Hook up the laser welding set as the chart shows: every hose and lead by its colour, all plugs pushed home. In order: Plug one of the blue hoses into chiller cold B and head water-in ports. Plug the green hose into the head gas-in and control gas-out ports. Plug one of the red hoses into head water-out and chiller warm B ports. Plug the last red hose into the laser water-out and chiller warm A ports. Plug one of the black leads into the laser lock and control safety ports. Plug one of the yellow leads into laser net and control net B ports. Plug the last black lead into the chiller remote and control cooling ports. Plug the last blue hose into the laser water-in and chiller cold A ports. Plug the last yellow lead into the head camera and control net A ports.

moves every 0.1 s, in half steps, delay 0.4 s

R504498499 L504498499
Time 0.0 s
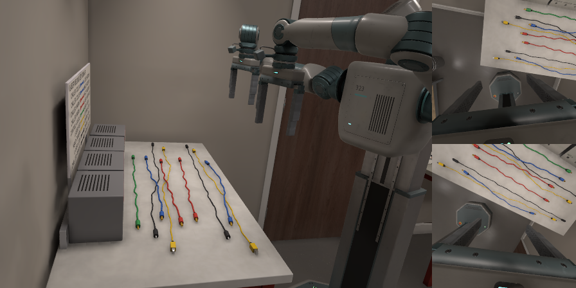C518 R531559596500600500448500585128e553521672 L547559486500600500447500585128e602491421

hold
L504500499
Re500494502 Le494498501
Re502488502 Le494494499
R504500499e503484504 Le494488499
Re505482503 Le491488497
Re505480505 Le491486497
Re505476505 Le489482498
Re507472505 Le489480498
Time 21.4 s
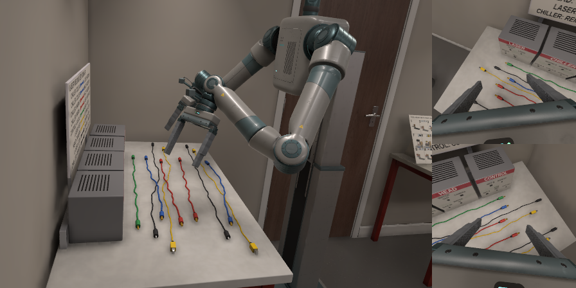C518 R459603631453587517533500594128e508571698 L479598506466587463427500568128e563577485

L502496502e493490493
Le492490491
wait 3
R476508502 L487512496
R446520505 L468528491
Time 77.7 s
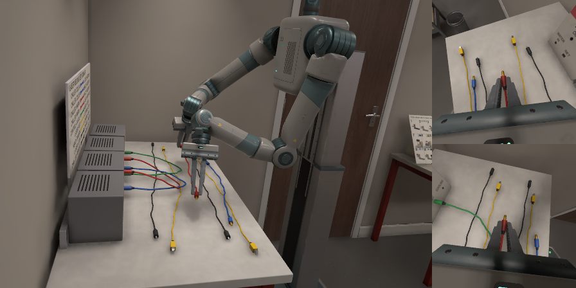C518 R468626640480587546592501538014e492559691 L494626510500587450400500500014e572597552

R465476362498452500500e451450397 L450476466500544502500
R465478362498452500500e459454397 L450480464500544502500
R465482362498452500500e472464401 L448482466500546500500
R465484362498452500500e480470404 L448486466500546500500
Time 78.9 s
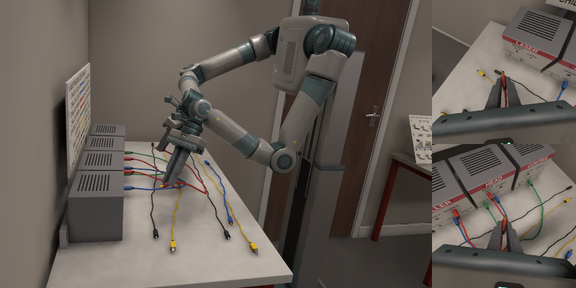C518 R450616575454587520538499592014e477543643 L468616494467587463426500567014e567595527

R469516369496452501500 L453514471500544502500
R470528387496454501500 L454528477502542502500
R470542414496456501500e522504448 L460542480500540502500
R475554445498462500500e519510467 L468552489500534500500
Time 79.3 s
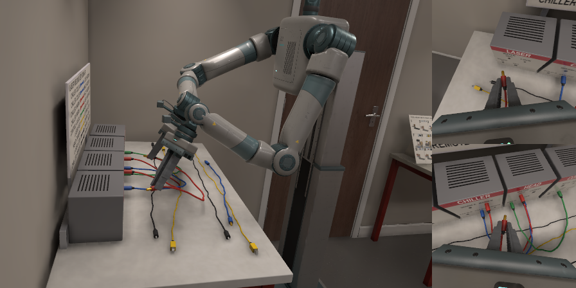C518 R445618552451587507512499599014e479541629 L460618488459587472445501583014e565592516

R479554473498470502500 L477552496500528502500
R487540492498480500500 L486536500
R494520501498490500500
L500504502500504500500
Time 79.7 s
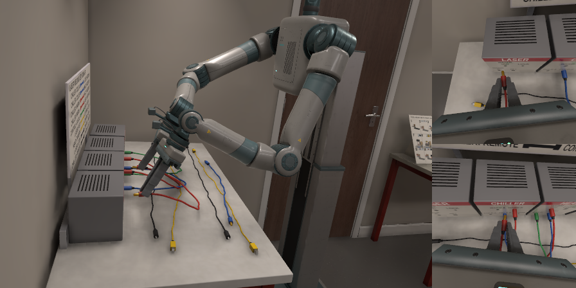C518 R440623534451587494486499599014e483541620 L452624484453587483466500594014e565589508

hold
hold
hold
hold
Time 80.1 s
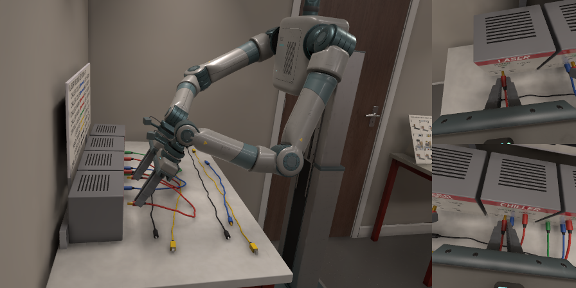C518 R437630532452587488476500597014e484543620 L450630483451586488475500597014e565589506

hold
hold
R502498502
hold
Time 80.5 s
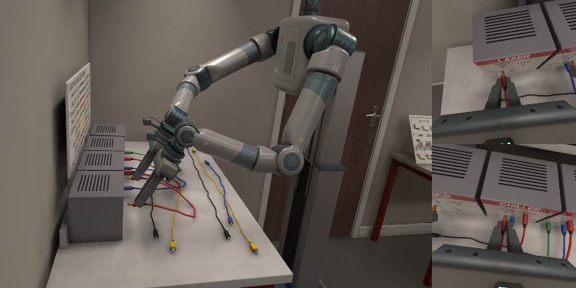C518 R437630532452587488476500597014e484543620 L450630483452587488476500597014e565589506

L501496506
hold
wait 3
R494498501 L494498501
R486498500 L486498498
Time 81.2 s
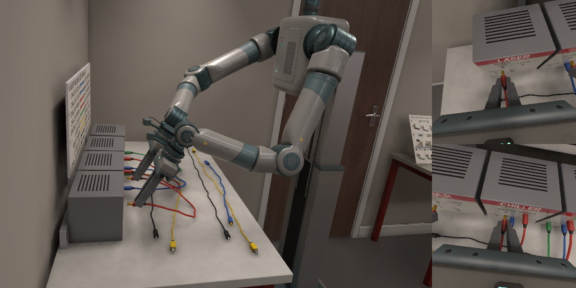C518 R437630531452587488476500597014e484543619 L450630483452587488476500597014e565589506

R480496499 L477498498
R475496498 L475498496
R477496496 L475496496
R477496496 L477494496
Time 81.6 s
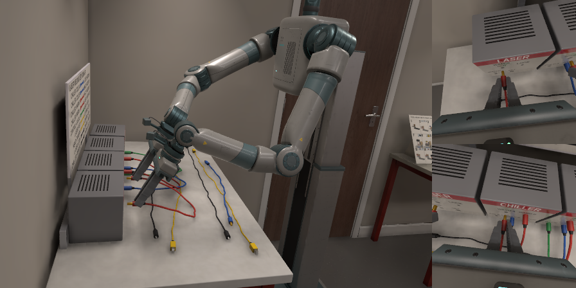C518 R436630531452587488476500597014e484543619 L449630483452587488476500597014e564588506

R477496496 L477494496
R475496496 L475494494
R477496496 L479494495
R477496496 L479494495
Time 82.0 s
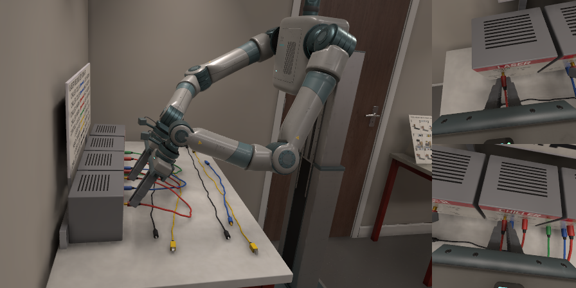C518 R433630531452587488476500597014e485543617 L445630483452587488476500597014e560587506

L479494495
hold
hold
hold
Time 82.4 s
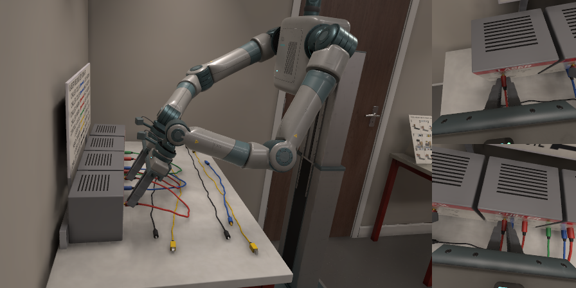C518 R432630530453588489476500597014e486542615 L444630482453588489476500597014e557585505

R496498501 L496496501
R505498503 L504496501
L507496503
hold
hold
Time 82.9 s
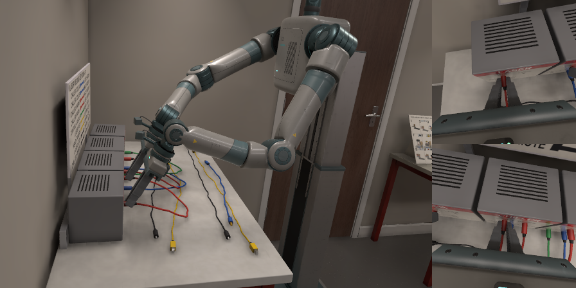C518 R431630530453588489476500597014e486542614 L443630482453588488476500597014e557585505

hold
hold
hold
R503498504500500500510 L504496501500500500510
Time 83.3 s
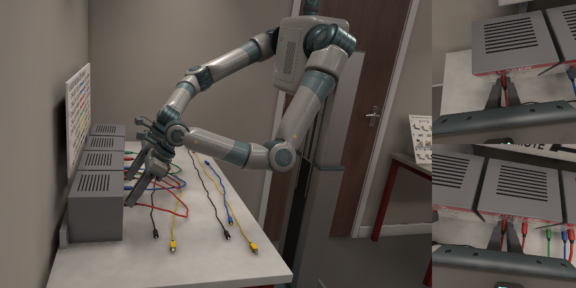C518 R431630530452587488476500597014e485543616 L443630482452587488476500597014e558586506

R503498504500500500507 L502496502500500500507
hold
hold
hold
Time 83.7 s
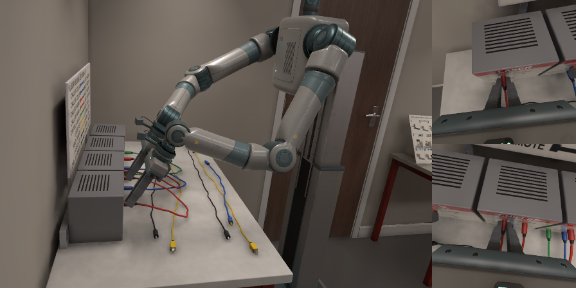C518 R431630530452587488476500597024e485543616 L443630482451587488476500597016e559586506

R500498502
hold
R502496502
hold
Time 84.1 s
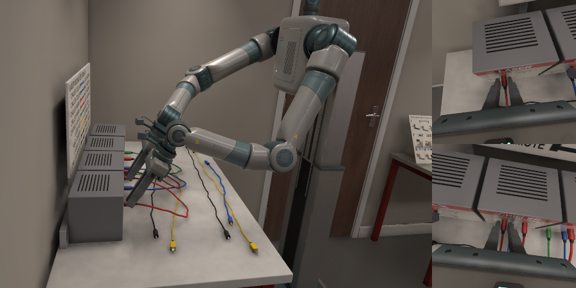C518 R431630530452587488476500597021e485543616 L443630482451587488476500597021e559586506

hold
hold
hold
R503498506
R503498508
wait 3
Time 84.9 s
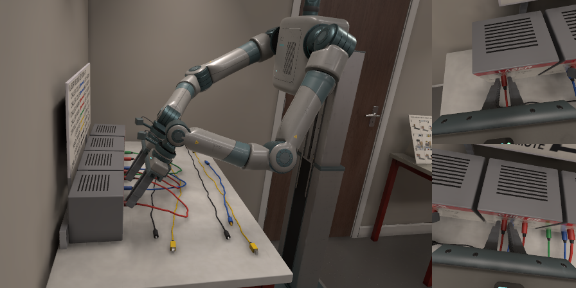C518 R431630530452587488476500597021e485543616 L443630482451587488476500597021e559586506

hold
R520472511500508500500e491486506 L521474507500492500500
R534450525500518500500e481480519 L538450510500482500500
R536440561500528502500e469480548 L548442510500472500500
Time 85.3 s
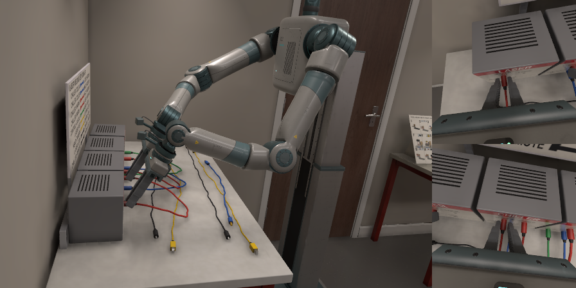C518 R431630531452587488476500597021e485543617 L443630482451587488476500597021e559586506

R527452601500534500500e465490573 L548452506500466500500
R509468632500538500500e466498593 L539472502500464500500
R497484646500538500500e472504600 L528486499498464500500
R492494651500538500500e476508603 L522496498498466500500
R490498652500536500500e481508604 L521500494500466498500
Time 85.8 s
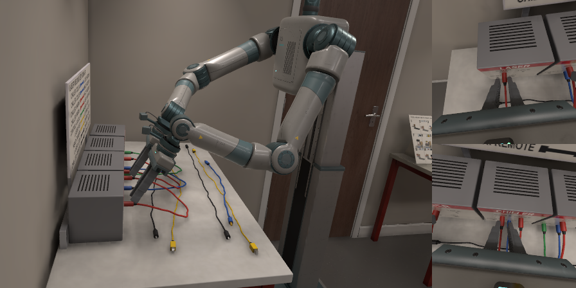C518 R435623536450586493485500599021e481540624 L448623483453587484466499594021e562589508

R491498654502536500500e486508604 L523498494500466500500
R491498654502536500500e490504603 L522496496500466500500
R491498654502536500500e494502602 L524498496500466500500
R490498652500536500500e498502602 L522498498500466500500
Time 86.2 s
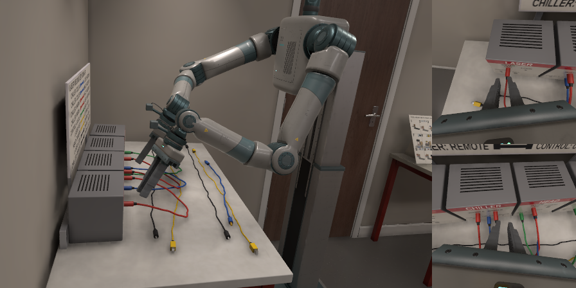C518 R435621558450586502506501600021e476541641 L453621483457586474448500586021e562590514

R490498652500536500500e502500601 L522500496500466498500
R490500652500536500500e506500600 L522500496498466500500
R492502649502536500500e510498598 L519500495498466500500
R492504649502536500500e513498595 L519500495500466500500
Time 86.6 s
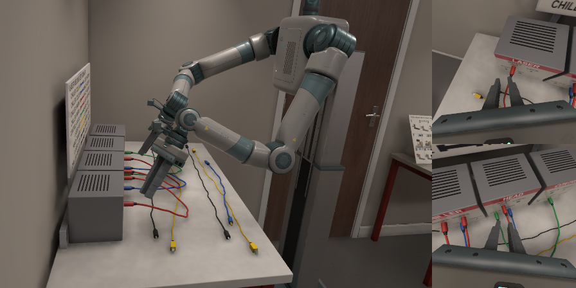C518 R433621583451586513525500597021e475541659 L456621482462587467433499574021e561591519

R492506649502536500500e517496592 L517498495500466500500
R492510649500536500500e521496592 L517498493500466500500
R492512649500536500500e523496590 L515498493500466500500
R492514647500534500500e526496585 L513500494500468500500
